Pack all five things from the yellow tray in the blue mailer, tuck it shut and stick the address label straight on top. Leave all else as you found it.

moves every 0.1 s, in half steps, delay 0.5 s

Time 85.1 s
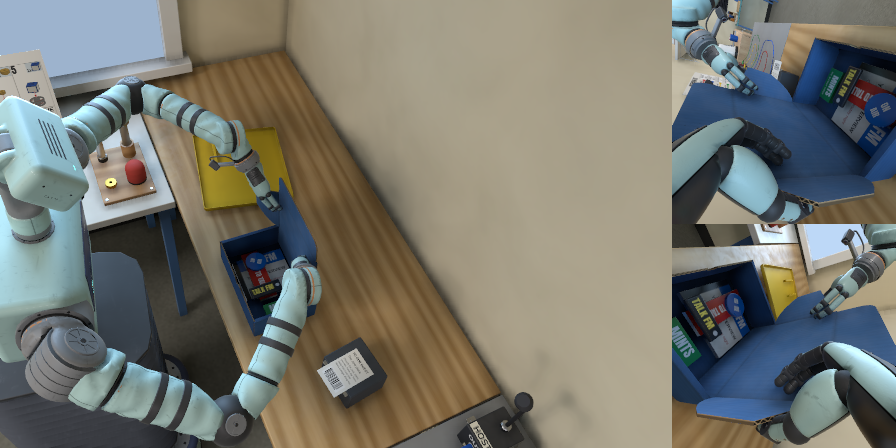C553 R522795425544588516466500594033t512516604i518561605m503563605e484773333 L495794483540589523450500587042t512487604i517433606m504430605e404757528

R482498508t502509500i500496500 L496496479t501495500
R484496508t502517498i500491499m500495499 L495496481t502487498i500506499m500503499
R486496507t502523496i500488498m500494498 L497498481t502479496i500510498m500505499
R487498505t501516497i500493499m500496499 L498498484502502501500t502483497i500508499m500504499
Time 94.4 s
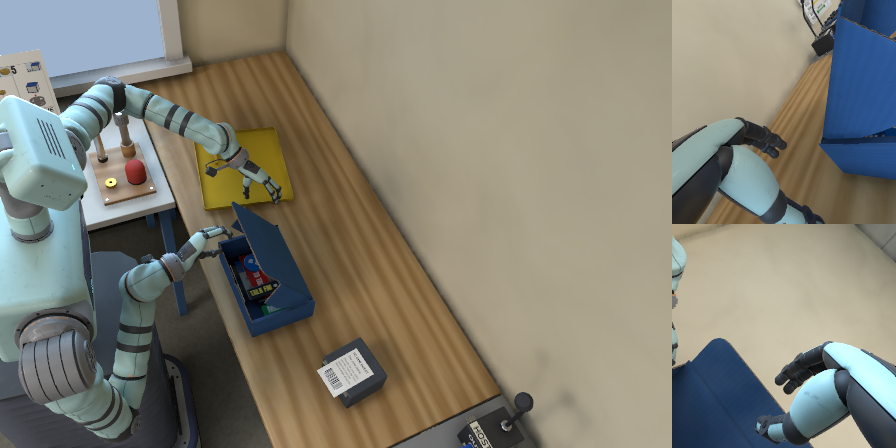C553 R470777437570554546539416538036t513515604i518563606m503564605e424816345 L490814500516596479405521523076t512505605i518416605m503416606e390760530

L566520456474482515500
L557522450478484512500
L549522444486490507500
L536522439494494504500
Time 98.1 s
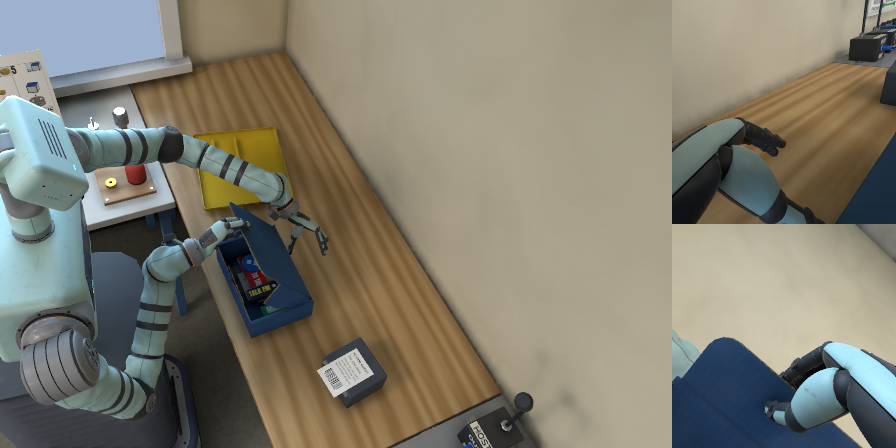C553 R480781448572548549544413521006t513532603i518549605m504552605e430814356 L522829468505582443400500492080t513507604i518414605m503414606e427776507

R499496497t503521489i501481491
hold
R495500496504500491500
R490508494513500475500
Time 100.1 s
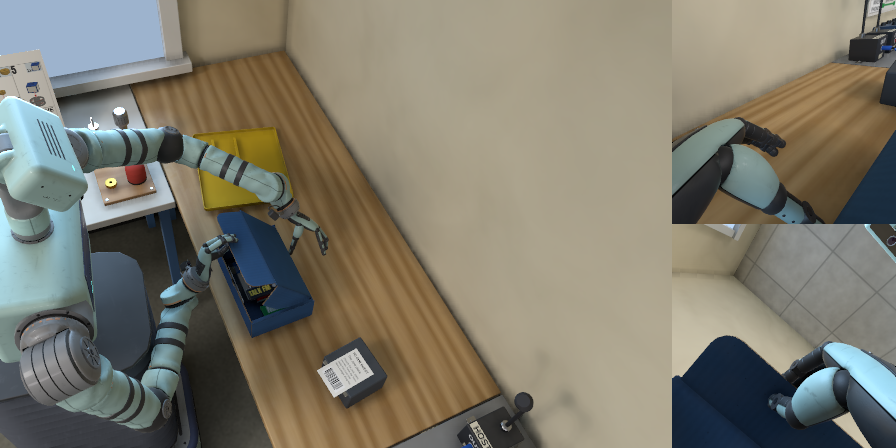C553 R475790446582483554484402493000t514538602i517547605m504548604e439812350 L522828468505582443400500492079t512506605i518414605m503414606e427776507

R512518503
R512516503 Lt502509498
R510514502t501510495i499490495m499495498 Lt502510498
R506514502t500501499i500501500m500500501 Lt502510497
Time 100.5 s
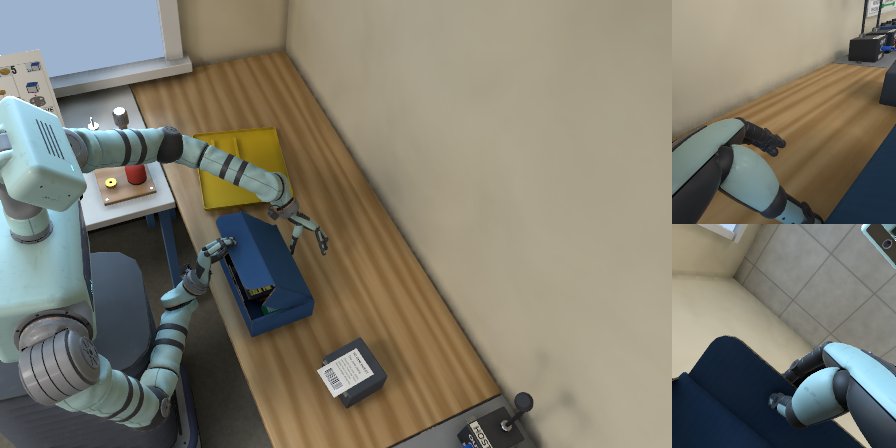C553 R474793446582482554483402492000t514538601i517547605m505548604e439812351 L522828468505582443400500492075t512502605i518414605m503414606e427776506

R502512501498502504500t500500499m500501500 Lt503511497
R500512500497500507500t501500499i501502500m501502500
R502512501496500509500t501499499i500502500m501502499 Lt503511497
R503512499495502511500t500498500i500502500m500502500
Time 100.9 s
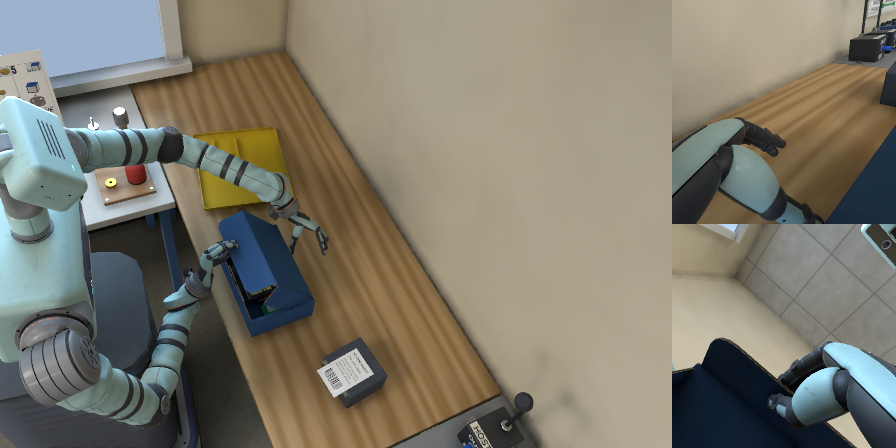C553 R476797446582482554483402492000t514537602i517547604m505548603e438812352 L522828468504582443400500492076t512503605i518414605m503414606e427776506

R503514499494502515500t499488501i500508500m500508500
R503514499493500517500t499482503i500515500m499513501 Lt503510497
R503514499491500518500t499477503i500521499m499520500 Lt503510496
R503514499490500520500t500477502i500525498m498525499
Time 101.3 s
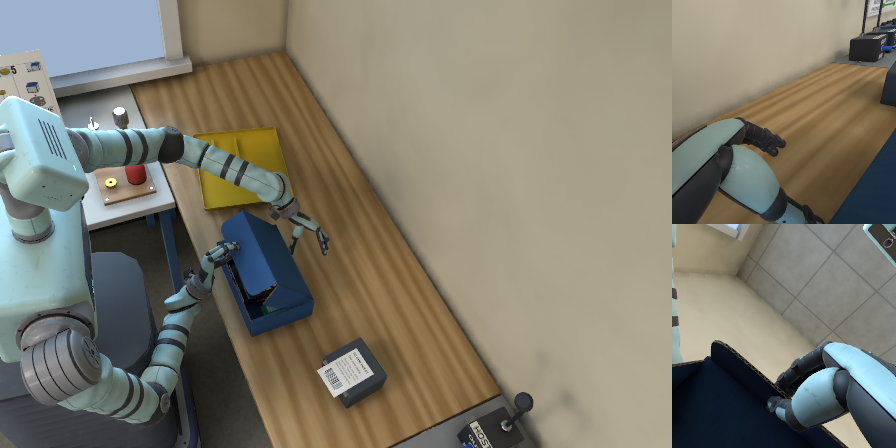C553 R476800447582484554485401493002t513535602i517550605m505550604e437812353 L522828468504582443400500492078t512505605i518414605m503414606e427776506

R501512498491500522500i500521497m498522497 Lt503510496
R501510498491500522500i500514497m498515497
R501510498492500520500i500505499m498506499 Lt500508497
R503510499491502518500i500499501m499499501 Lt500506498
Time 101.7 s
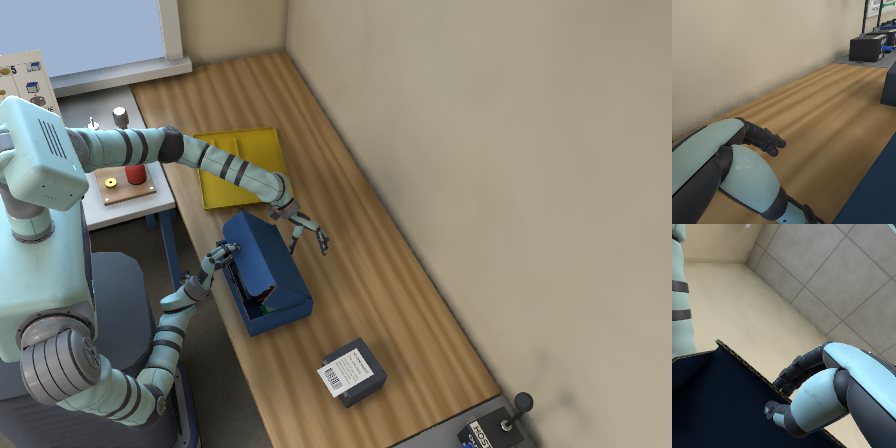C553 R476804447584494555495400497020t513527603i518559605m505560605e435813351 L522828468505582443400500492079t512506604i518414605m503414606e427776506

R504510500491502518500i500494502m499497501 Lt503506498
R506510500493500517500t500499500i500491503m499493502 Lt500505498
R503506499495500513500i500489503m499491502 Lt504505498
R495502496495500511500i500488503m500488503 Lt501504498
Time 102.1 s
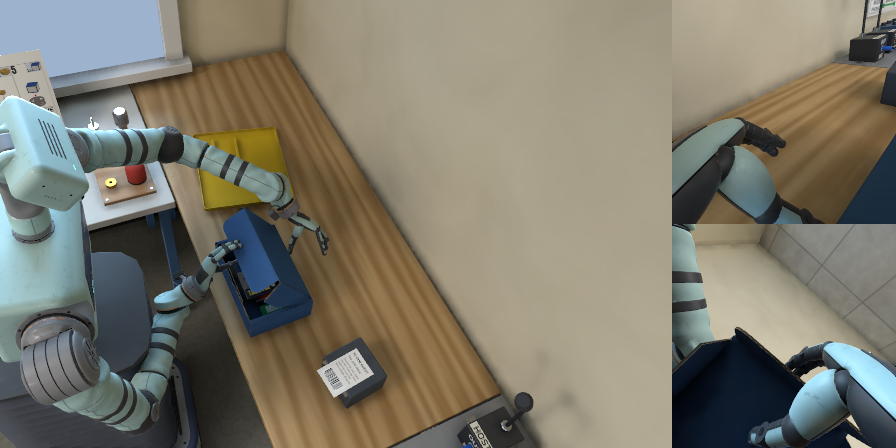C553 R476807447583511555510401505070t513505605i518587602m503589602e433814349 L522829468505582443400500492081t513508603i518414605m503414606e427776507

R489496491496500509500i500489502m500486503 Lt504504499
R479490487496500509500i500491501m500486502 Lt500503499
R475484487496500509500i500494501m500488501 Lt499502499
R475478487496500509500i500499500m501490500 Lt503502499
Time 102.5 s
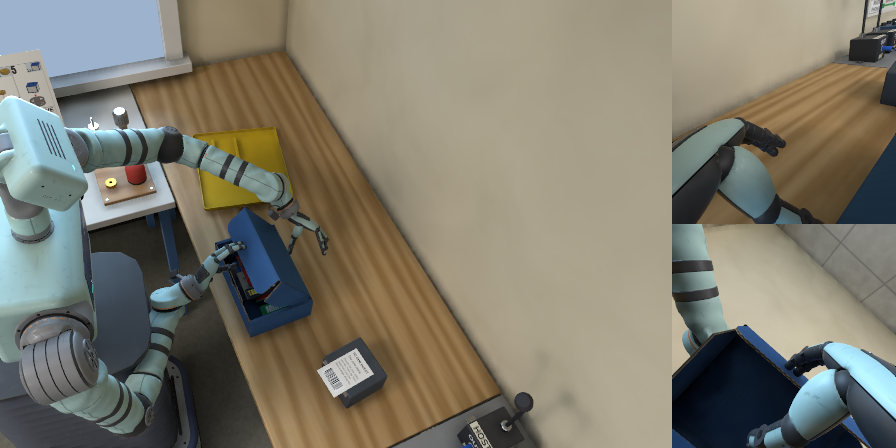C553 R477810447581525553522403511073t513504605i518587603m503591602e430815347 L522828468505582443400500492081t513508603i518414605m503414606e427776506

R477476488495500511500i500502500m501492500 Lt502501499
R479478487495500511500 Lt500500499
R485472489496498516500m500497500 Lt503499500
R492460492495496522500 Lt502498501
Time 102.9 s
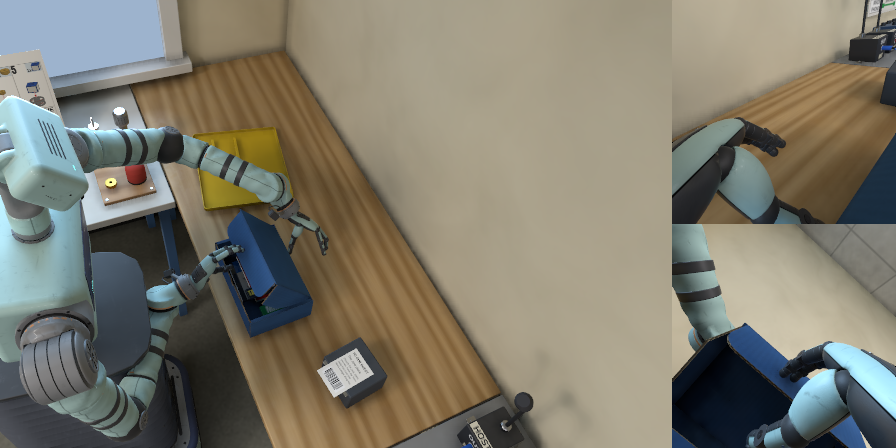C553 R474810446579532552529405514063t513503605i518575606m503581605e427815345 L522829468505582443400500492081t513508603i518414605m503414606e427776506

R498450495495492528500m500501500e486500507 Lt497499502
R500442494494490530500m500504500e493500517 Lt498500502
R499442493494490530500e496500526 Lt497500501
R498448495495490528500m500502500 Lt501500501
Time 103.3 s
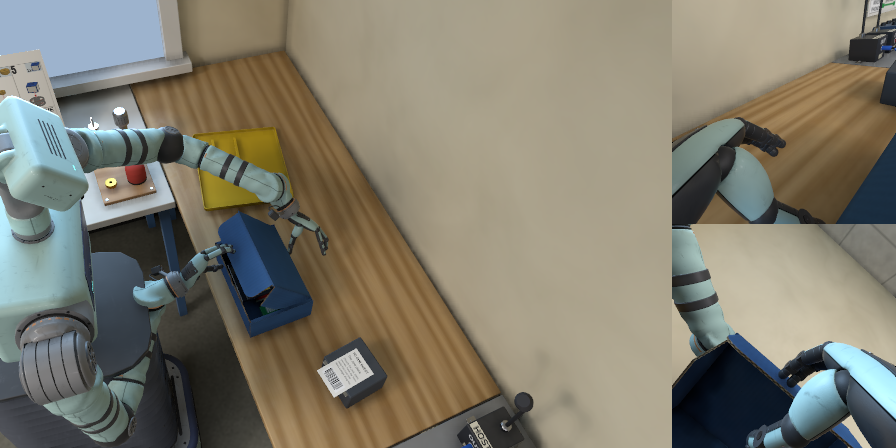C553 R469806444576540551536408517059t513503605i518574606m503574606e421816343 L522829468505582443400500492081t514508602i518414605m503414606e427776507

R497462497496492520500 Lt501500500
R497482497 Lt501500500
hold
Lt499500500
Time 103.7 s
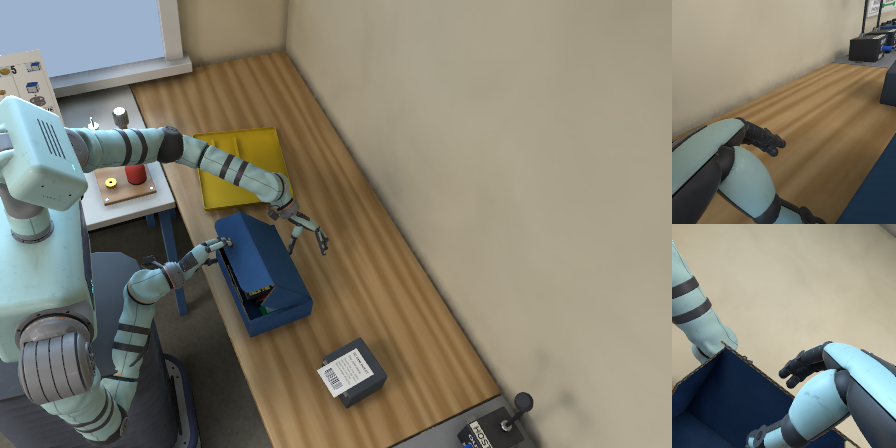C553 R468796443563557553553419524059t513503605i518575606m503573605e418816344 L522829468505582443400500492080t513507604i518414605m503414606e427776506

hold
hold
R511480505498496510500e523496523 L496496498e501494503
R526464511495494522500e543490548 L494496500500498500500
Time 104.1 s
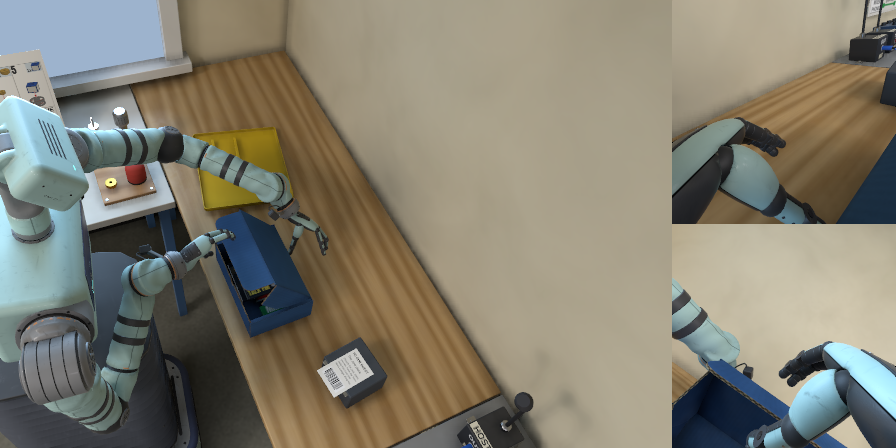C553 R467789442551567554563428529060t513503605i518575606m503575605e417816349 L522829468505582443400500492080t513507604i518414605m503414606e427776507

R534468516494494526500e550484557 L491498501
R540478519494494526500e553482554 L491498501500498500500t501501500
R536492517495494522500e552482537 L494496500t501502500
R530506512498496516500e547486513
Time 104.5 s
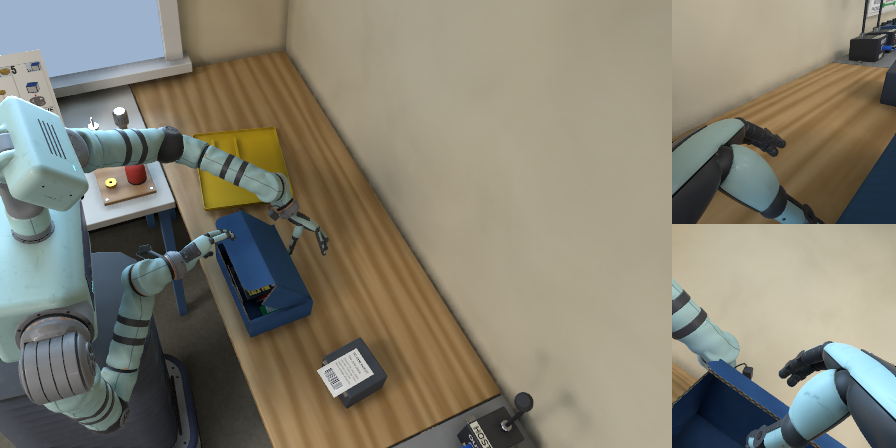C553 R468789442550568554564429530060t513503605i518575606m503575605e417816349 L522829468505582443400500491080t512507604i518414605m503414606e427776507

R516516504498500510500e532492496 Lt500503499
R502522496498500506500e519498486
R498524495498500506500e515500485
R499524497497500507500e516498487 Lt501504499
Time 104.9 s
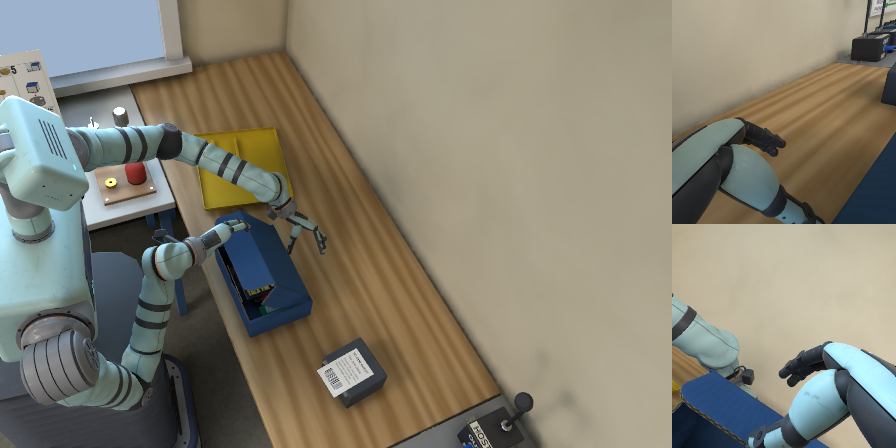C553 R475784446534578553574444536060t513503605i518575606m503575605e428813360 L521829468506582443401500490078t513505605i518414605m503414606e426775508

R503526499494500508500e521496485
R503530499494500508500t499500500e528494484
R503530499497500507500t498500499e532494481 Lt501504499
R504528502497500507500e534492481
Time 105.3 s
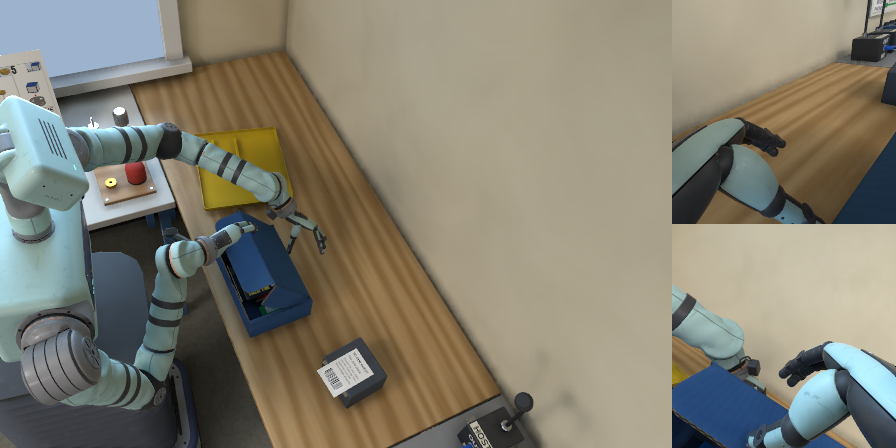C553 R478788448527581551578450538059t513503605i518575606m503575605e435812361 L520828468505582443400500490079t512505605i518414605m503414606e425775508

R506524502498500506500t498500499e537488483 Lt501504499
R508524501498500504500e540486482
R510520502498500504500e534488486
R510518502498500504500e527488492 Lt501504499
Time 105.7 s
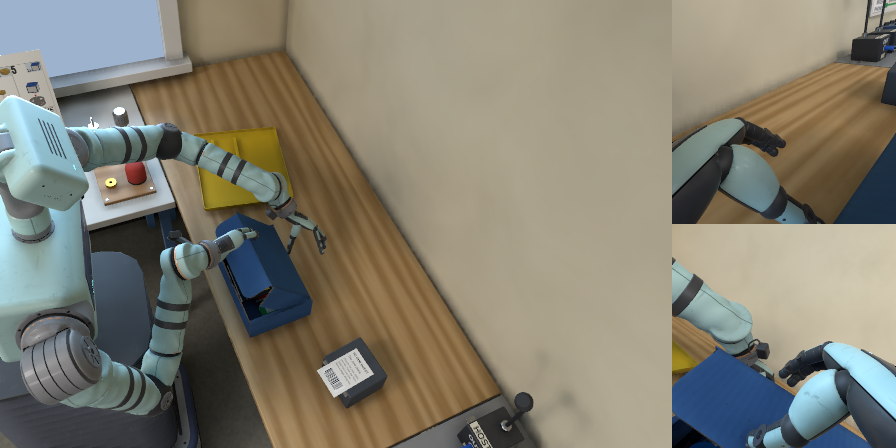C553 R479795448522585548581457539059t514503605i518575606m503575605e439811357 L520829468505582443400500490079t513506605i518414605m503414606e425775508

R510516502498500504500e523488492
R507514503498498504500e519490495
R504516502498500504500t498501501e512494496
R503516499498500504500 Lt502505499
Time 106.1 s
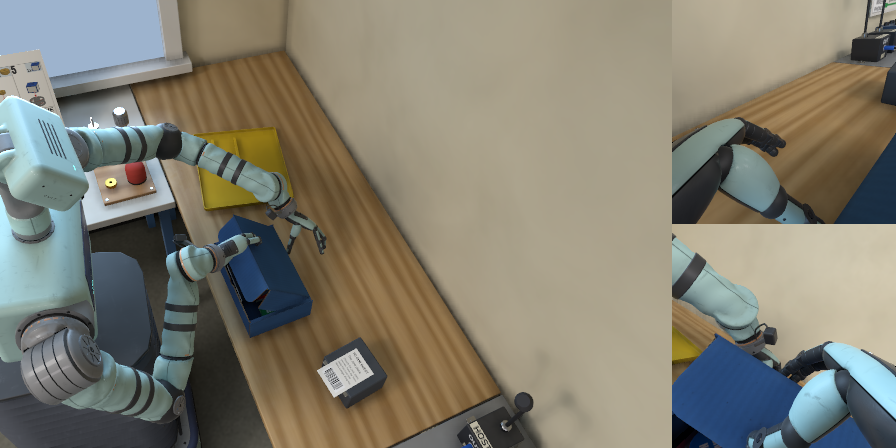C553 R480801449518586547583461540060t513502604i518575606m503575605e446809354 L520829468505582443400500490079t512506604i518414605m503414606e425775508

R501518498
R497520497
R493520495502500496500i500501500
R491520496502500494500t500508501i500498500m500498500
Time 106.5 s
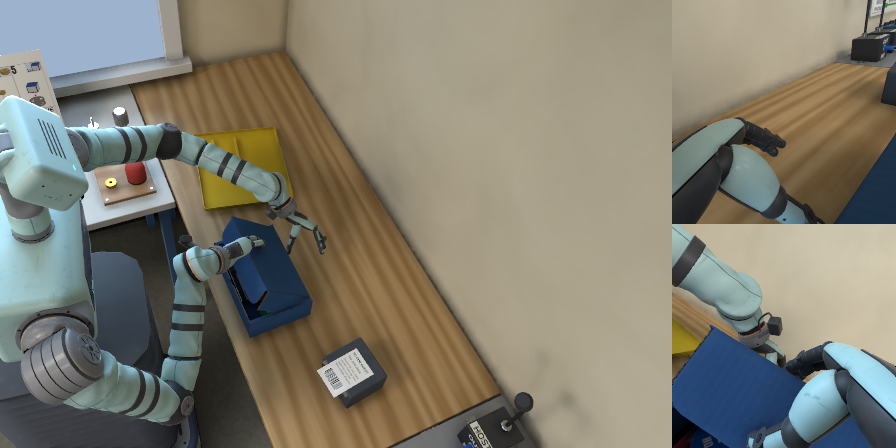C553 R482805450515588545584465541060t513502604i518575606m503575605e451806352 L520828468506582443400500490079t512506604i518414605m503414606e425775508

R493518495503500493500t500509501i500497500m500497500
R493518495503500493500m500496500
R492520494504500491500m500495500 Lt502506498
R489520495506500490500t500507500
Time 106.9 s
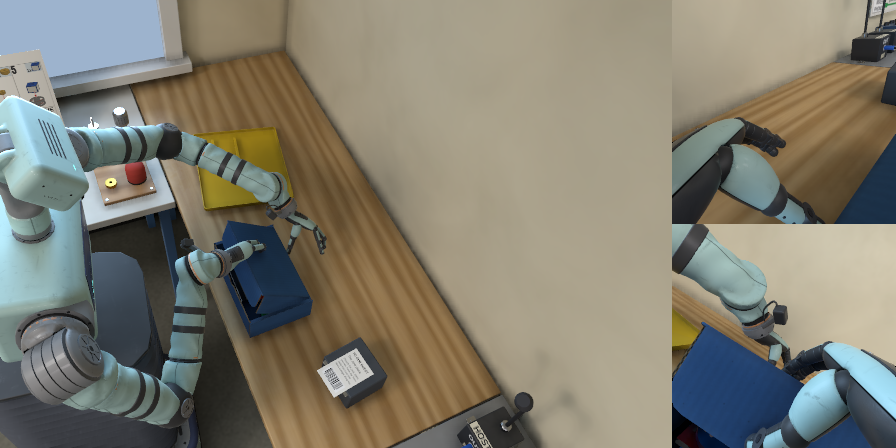C553 R482809449514588545585466541063t513500604i518575606m503576605e451807351 L520829468506582443400500490080t513506605i518414605m503414606e425775508

R489518495506500492500
R489516495t500506500
R491510496497500507500
R493506497494500515500m499494500
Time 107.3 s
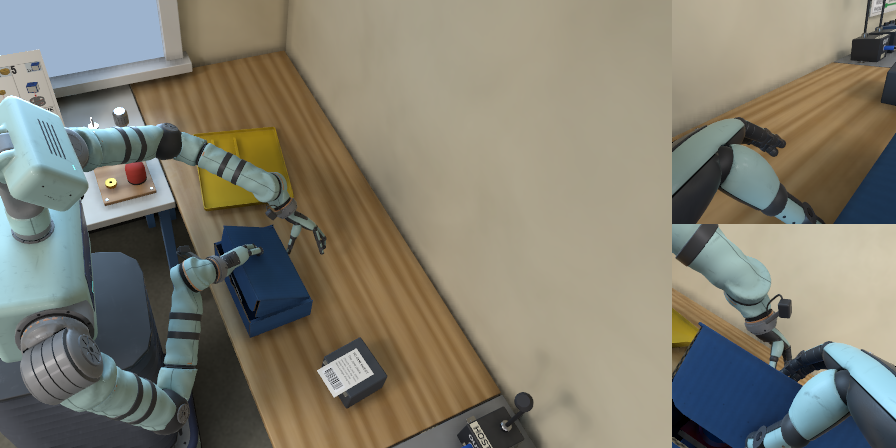C553 R480813449519586547583460540061t513502605i518574606m504577605e450808348 L520828468506582443400500490079t512506605i518414605m503414606e425775508

R494504498495498511500m499493500
hold
Rt500506500m500494500 Lt502504499
R498498499
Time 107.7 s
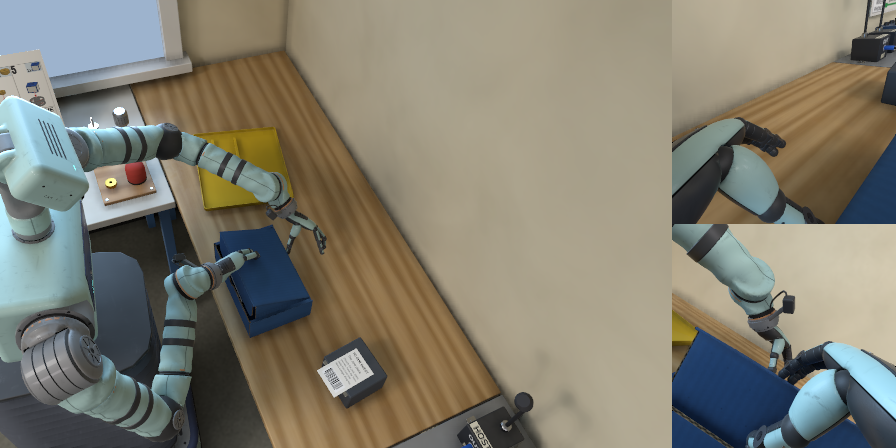C553 R479817448523584549581455539061t513502605i518574606m504578605e447809344 L520829468505582443400500490081t512507604i518414605m503414606e425775508

R496498498m500495500
R485502489501500498500t500503500i500502500m500497500e498502488
R473506482502498496500t500497500i500506500m500501500e491504479 Lt502503499
R476508484500498500500t500492500i500509500m500503500e489504485 Lt501500500
R485510489498500506500t500491500i500508500m500503500e492502494 Lt499497501
R488514493i500506499m499500500e494502498
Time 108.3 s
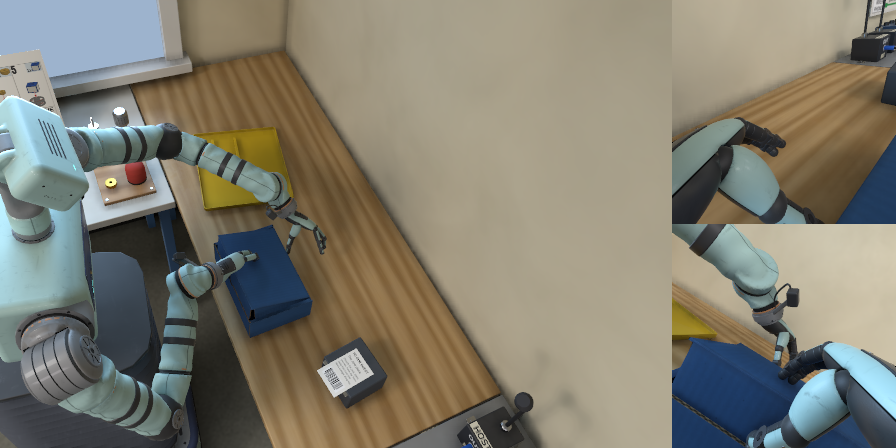C553 R478818447518587547583461540060t513503605i518573606m504578605e447809345 L520829468505582443400500490081t513508604i518414605m503414606e425775508

R490518494i500502500
R492520494499500502500m499495501
R493518497i500499500m499494501 Lt499499500
R494516498m499493501
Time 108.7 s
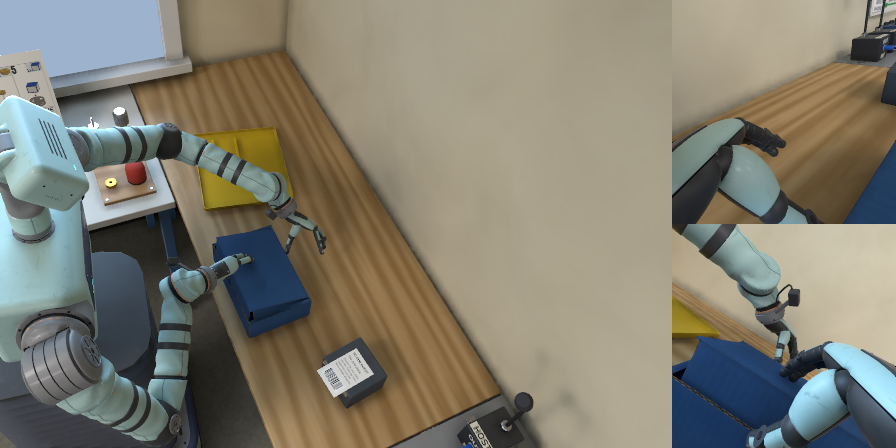C553 R474819445519586547582460541067t513501605i518579606m504584605e445810342 L520828468505582443400500490081t514510603i518414605m503414606e425775508

R496514498m499493501
R497510497m499492501
R497508497
Rm499493500
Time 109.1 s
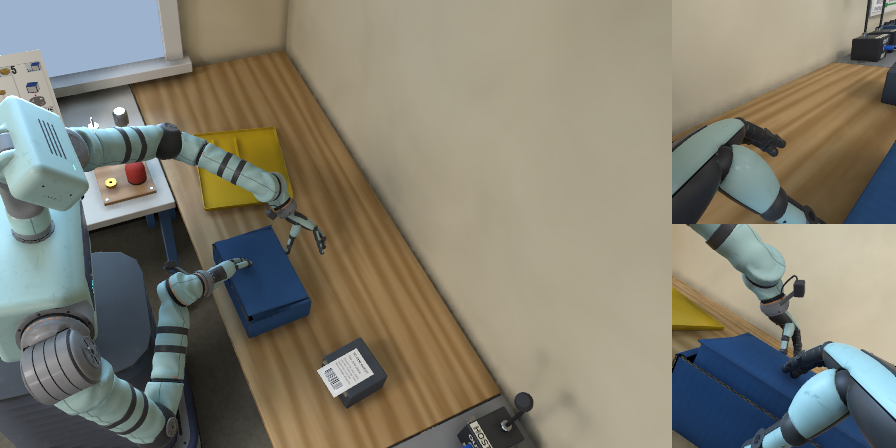C553 R473823444517587546583462541078t513495605i518584605m504588605e444811341 L520829468505582443401500490081t513508604i518414605m503414606e425775508

Rm499492500
Rm499491500
Rm499490501
R499500497m499493501 L498494499
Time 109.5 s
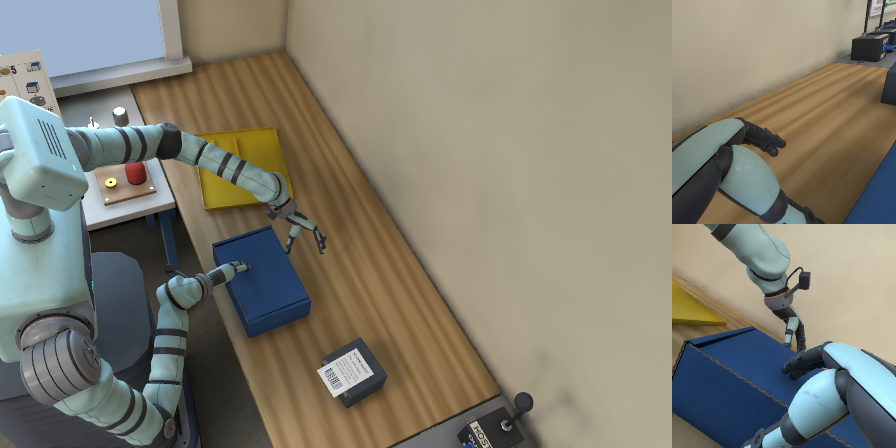C553 R472826444517587547583462541076t513495605i518583605m504585605e443811340 L520828468505582443401500490080t513507604i518414605m503414606e425775508

R497484492m499493501 L502478501
R499466482500500500500t500502500i500497500 L506462502501502498500
R513462453501502492500t500505500i500495500m500496500e510492461 L498458504507508494500
R525470424502504484500t500507500i500495500m500495500e513486427 L488462504514514493500
R534474408503504477500t499504500i500495500e509478411 L480466502519520491500
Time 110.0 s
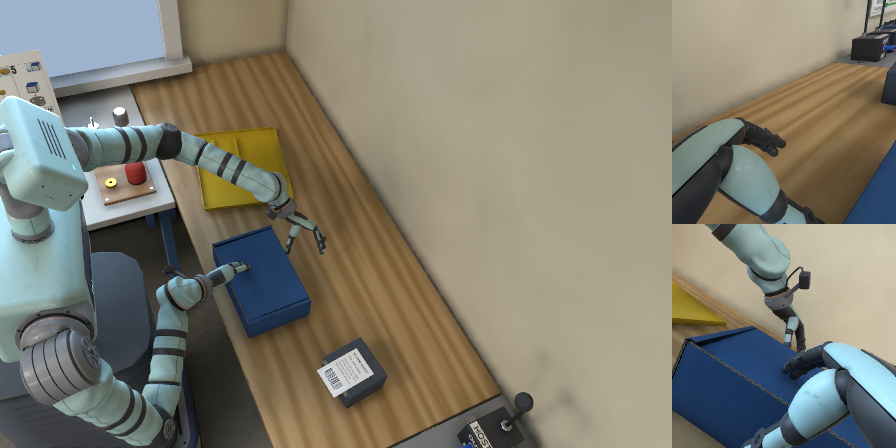C553 R472827444517587547583461541076t513495605i518583605m504586604e443811340 L520829468505582443401500490080t513507604i518414605m503414606e425775508

R538474403504504476500t499505500i500493500m500495500e507472404 L475468503521524487500
R540474404504506476500t500505500i500495500m500495500e503464404 L472472504523526486500
R542478405503506477500t500506500i500493500m500493500e498458406 L471474503523526486500
R545486406503504477500t500510500i500495500e494452411 L472474499521526487500
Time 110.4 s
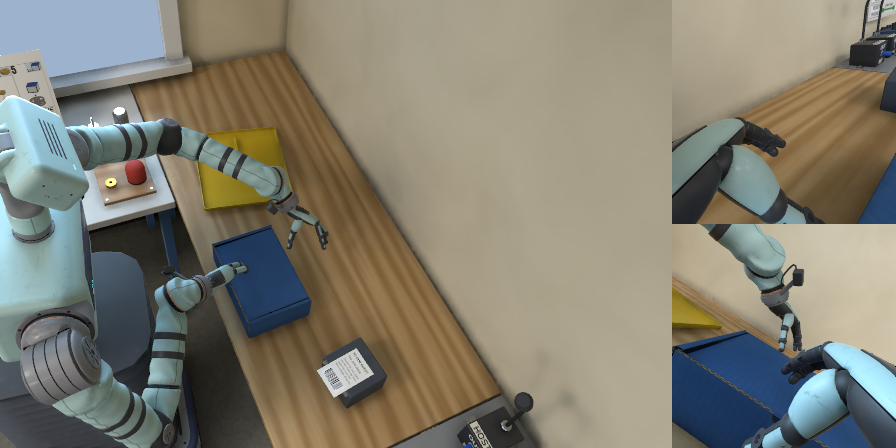C553 R473822439520586547582459541070t513497605i518580605m503579605e443810336 L521823469506583445400502493080t513507604i518414605m503414606e425772510

R550496410504504476500t500510500i500495500m500495500e488454419 L472478495521526487500t500497501i500501500m500502500
R559506416504504476500t500503500i500495500m500495500e484458435 L474482494522526488500t500495501m500501500
R563514420503504477500t500503500i500495500m500495500e479466450 L478488491522526488500t500488502i500505501m500503500
R566518419503506477500t500503500i500495500m500495500e476476464 L480490490522526488500t500496500i500503500m500504500
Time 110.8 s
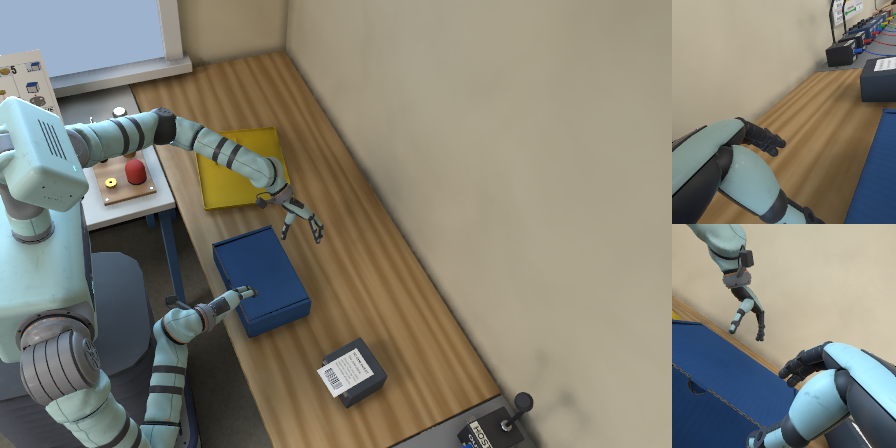C553 R482816418536580548575445537057t513504605i518573605m503574605e444804315 L516817471505591458401511511080t513507604i518414605m503414606e422768515

R567520422503506477500i500495500m500495500e476488475 L479492489522526488500t500498500i500504500m500504500
R567520422503506477500t500504500i500496500m500496500e480494485 L478492486521526485500t500501499m500505500
R566520424503506477500t500505500i500496500m500496500e490496492 L478492486521526485500t500499499i500505499m500505499
R567522432502504479500t500501500i500499500m500499500e508496501 L478492485522526488500i500503500m500505500
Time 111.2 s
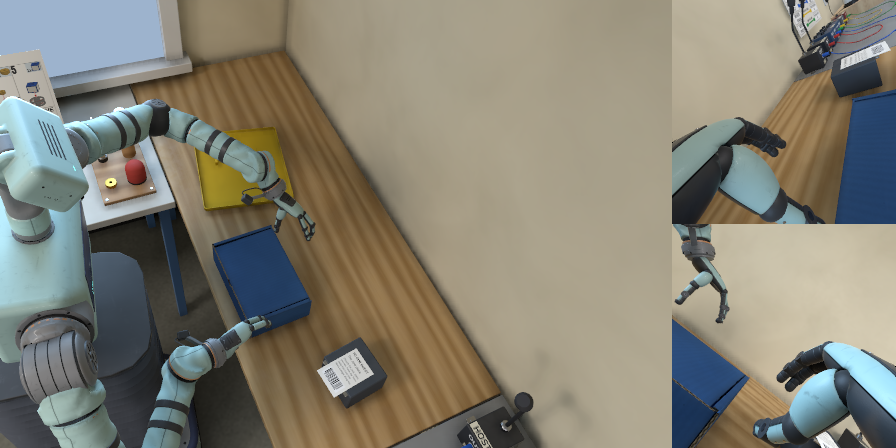C553 R494815398550572548565432533042t513513605i518567605m503567605e442794297 L510812471508596473407517532077t513505605i518415606m503416605e418765519

R566522445501504481500t500508498i500495499m500497499e524498510 L478496485522526488500t500495500i500505500m500505500
R557518467502504486500t500502500i500499500m500499500 L480496485522526488500t500495500i500505500m500505500
R543514485501502492500t500506498i500496499m500498499 L478494485522524488500t500492500i500507500m500505500
R521506496t500499500i500501500m500501500 L478494486523524486500t500496500m500505500
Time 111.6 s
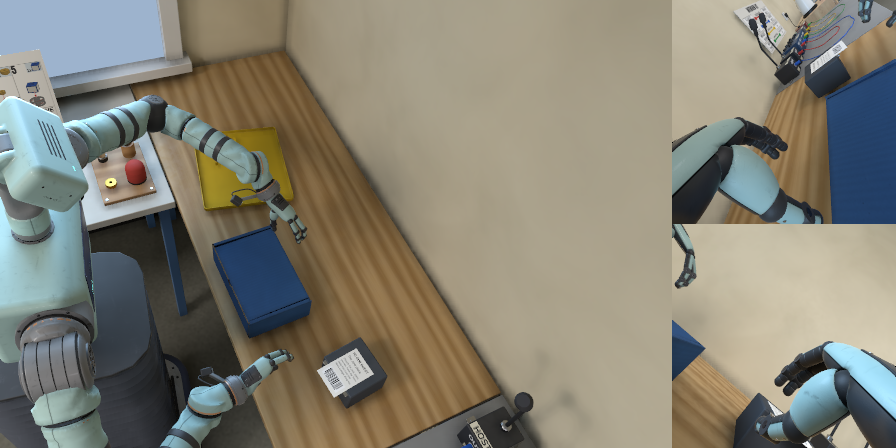C553 R510819381563561548554421530033t513516605i518561605m503561605e437790290 L506811469515598488418519553067t513500605i518420606m503420605e417763521

Rt500499500 L478494486521526485500t500494500i500506500m500505500
R497496501m500501501 L476494484521526487500m500505500
L478496485520524489500t500496500i500505500m500505500
L486496492512514492500t500496500i500505500m500505500
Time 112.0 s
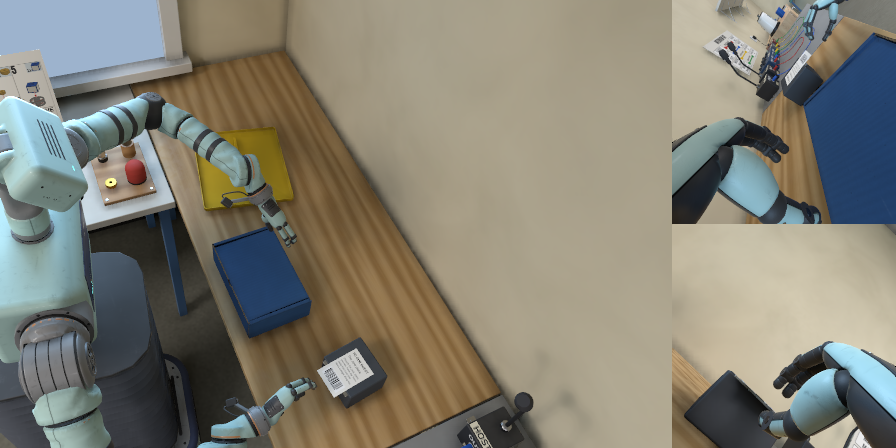C553 R525825369572551547543414527024t513521604i518558605m503558605e441789291 L502810466524597501432516572058t513496605i518425606m503426605e415762522

Lt500496500m500504500
Lt500499500i500501500m500501500
Lt500492499i500506499m500503499
L498498499t500499500i500501500m500501500
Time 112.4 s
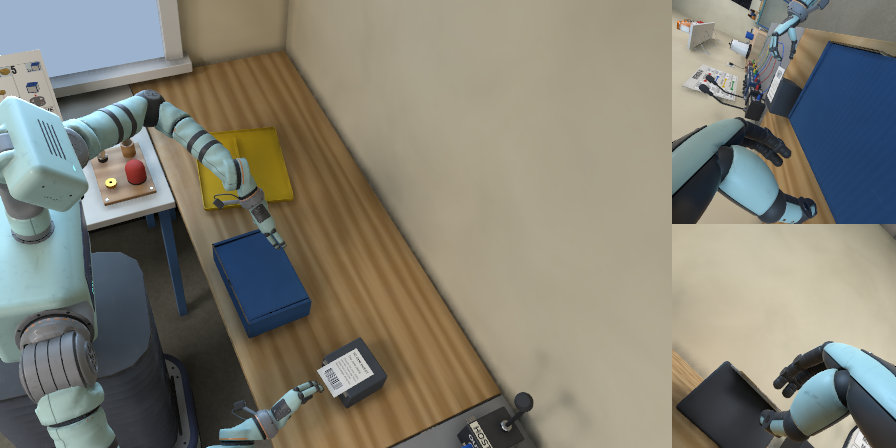C553 R528826368573550547542414527025t513521604i518558605m503559605e443790293 L498809463536593512449509586045t513490605i518432605m504432605e414761522

Lt500495500i500504500m500502500
R505496504 Lt500501500i500498500m500500501
R519496512 Lt500501500
R525498517 Lm500499500
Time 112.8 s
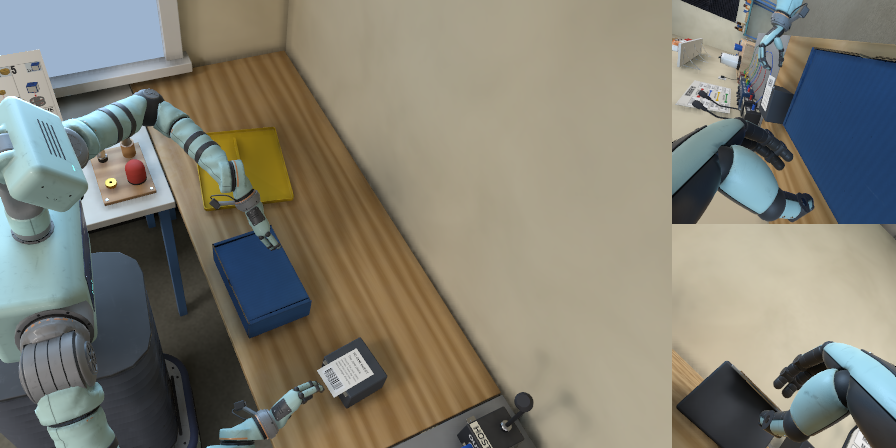C553 R528826368573550547543414527025t513521604i518558605m503559606e443790293 L497809462540590514455506589037t513486605i518437606m504437605e414761523

R527498518
R525496517
R520496515
R512496507t500504500i500497500m500494499
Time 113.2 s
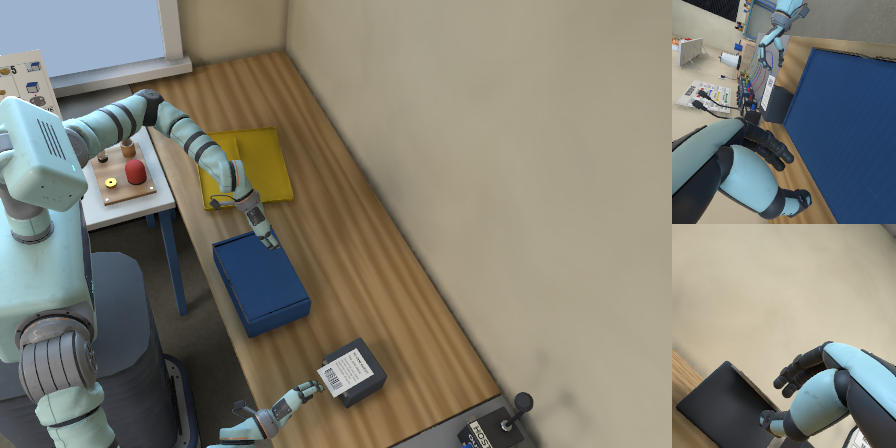C553 R528826369573550547542414527025t513521604i518558605m503559606e444790293 L497809462540591514455506589031t513482604i518440605m504438605e414761523

R504496502
R499494502i500497501m500494500
R497492501t500503500i500497500m500495500
R498492499t500503500i500496500m500496500
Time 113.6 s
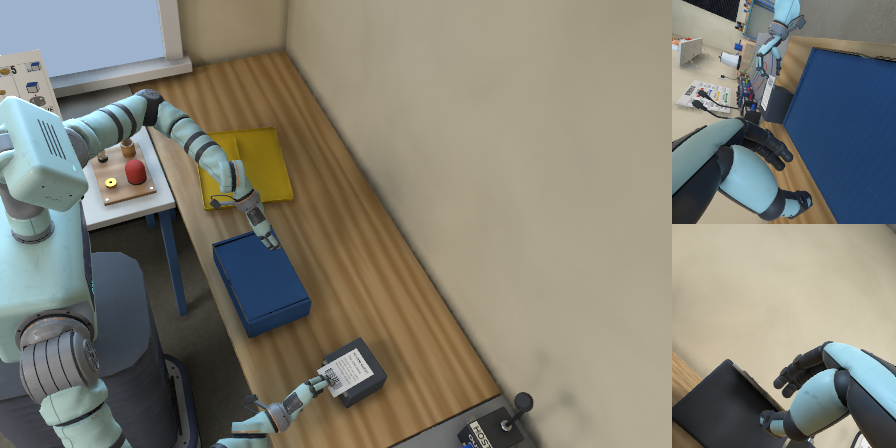C553 R535826373573550547542414527025t513521604i518558605m503559606e448791298 L497809462540591514455506589034t513484604i518438605m504437605e414761523

R498492499i500494500m500495500
Rt500503500m500495500
Rt500503500i500495500m500495500
R498496499t500503500i500494500m500495500
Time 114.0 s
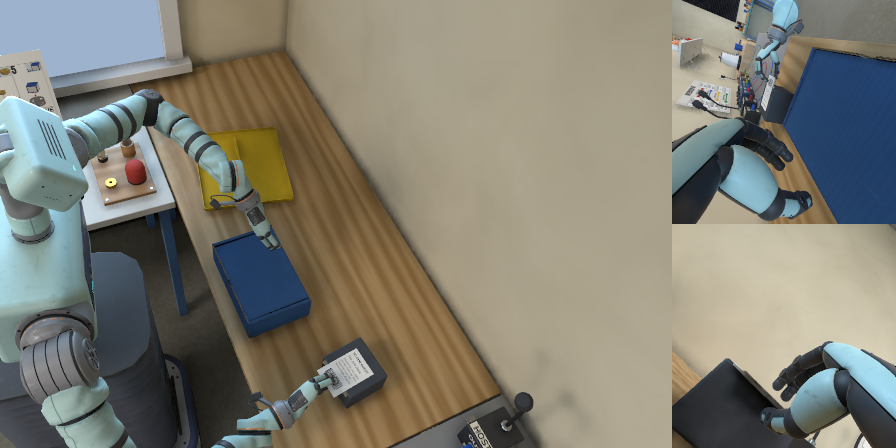C553 R536825374573550547542414527018t513524604i518556605m503554605e450791299 L497809462540591514455506589034t513484604i518438605m504437605e414761523

Rt500503500i500494500m500495500
Rt500504500i500494500
hold
Rt500505500m500499499
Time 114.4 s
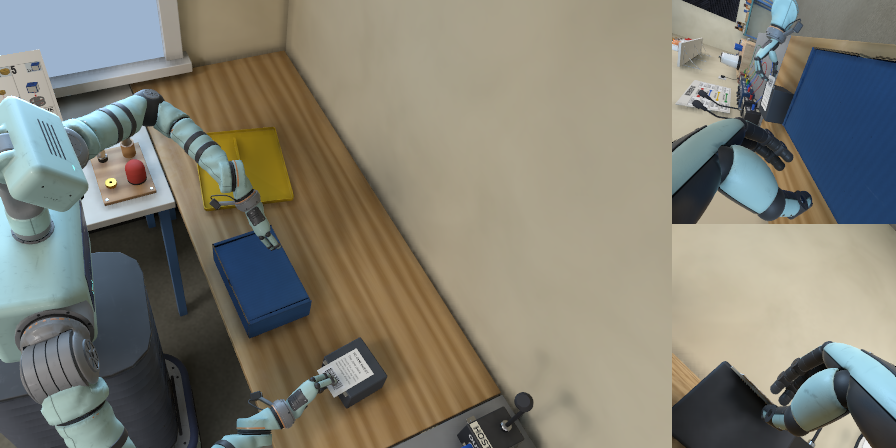C553 R536825374573550547543414527010t513527604i518551606m503548605e450791299 L497809462540591514455506589034t513484604i518438605m504437605e414761523

Rt500504499i500496499m501497499
Rt501510497i499492497m501495498
R501498503t501515494i499489495m501493497
Rt501516493m500493496
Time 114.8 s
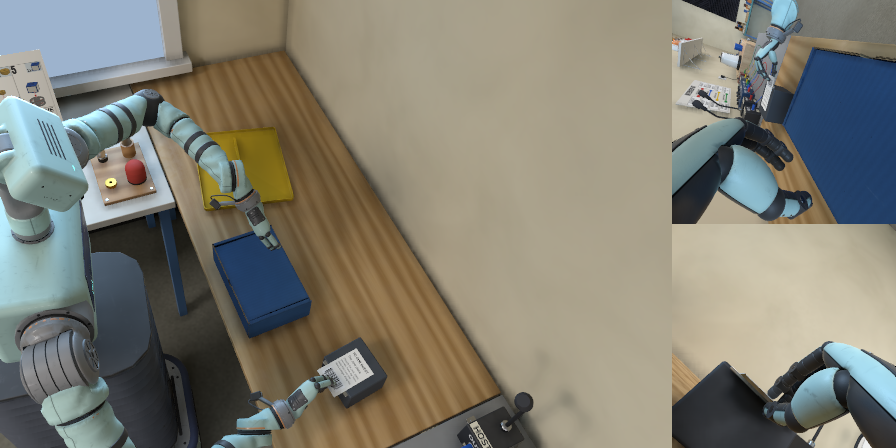C553 R536825374573550547543414527002t513529604i518545606m503543606e450791299 L497809462540591514455506589034t513484604i518438605m504437605e414761523

hold
R499500502500500500500t502514494
hold
R497498501
